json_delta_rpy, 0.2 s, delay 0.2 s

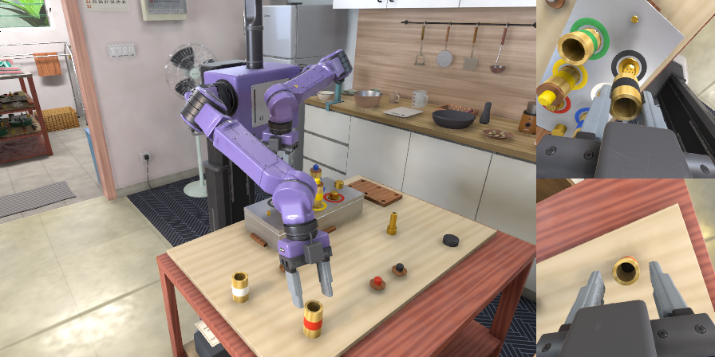R 684 -490 110, 35 -13 -93, -36 -93 0, 58. L 355 -210 198, 0 0 -100, -96 -28 0, 36. Base. Camera 1010 -970 634, -62 67 -42, 74 68 -1

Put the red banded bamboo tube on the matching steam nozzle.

{"right": {"position": {"x": 0.3, "y": -0.4, "z": -0.2}}, "left": {"position": {"x": -0.5, "y": -0.3, "z": -1.7}, "rotation": {"roll": 0.0, "pitch": 0.2, "yaw": -0.2}, "grip": 0.28}}
